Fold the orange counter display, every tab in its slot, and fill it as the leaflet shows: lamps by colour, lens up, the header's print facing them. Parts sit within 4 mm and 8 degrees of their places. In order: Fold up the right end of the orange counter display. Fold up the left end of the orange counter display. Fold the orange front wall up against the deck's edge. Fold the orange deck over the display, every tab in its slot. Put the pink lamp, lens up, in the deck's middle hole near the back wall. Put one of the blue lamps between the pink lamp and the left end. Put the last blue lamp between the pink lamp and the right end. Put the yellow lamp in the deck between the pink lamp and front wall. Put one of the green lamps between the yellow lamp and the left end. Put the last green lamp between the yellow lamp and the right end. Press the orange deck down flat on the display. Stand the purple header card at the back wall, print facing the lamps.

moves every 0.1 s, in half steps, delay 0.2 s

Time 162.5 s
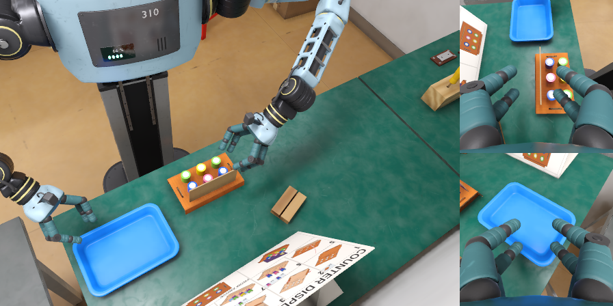C558 R431711326569567471461500408040t519472631i519528631m481528631r481472631e340623363 L522697371439568460450505586050t519533631i519467631m481467631r481533631e577627459

L540484497
hold
hold
hold
L500498502
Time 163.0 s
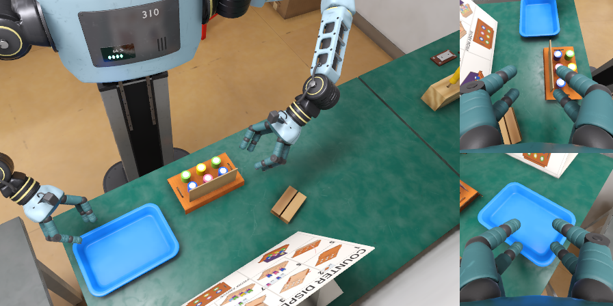C558 R431711326569567471461500408040t519472631i519528631m481528631r481472631e340623363 L533693370439568460450505586050t519533631i519467631m481467631r481533631e576625462

hold
hold
hold
hold
hold
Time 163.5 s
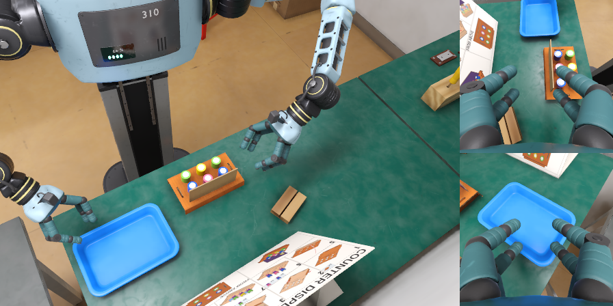C558 R431711326569567471461500408040t519472631i519528631m481528631r481472631e340623363 L533692370439568460450505586050t519533631i519467631m481467631r481533631e576625462

hold
hold
hold
hold
hold
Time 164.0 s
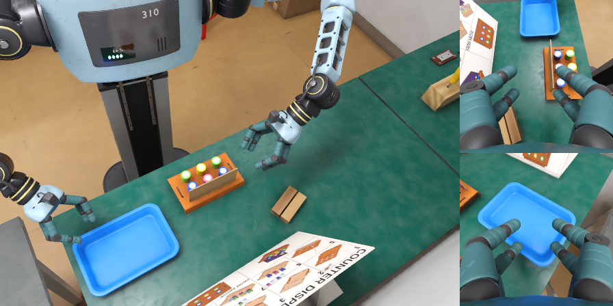C558 R431711326569567471461500408040t519472631i519528631m481528631r481472631e340623363 L533692370439568460450505586050t519533631i519467631m481467631r481533631e576625462

done
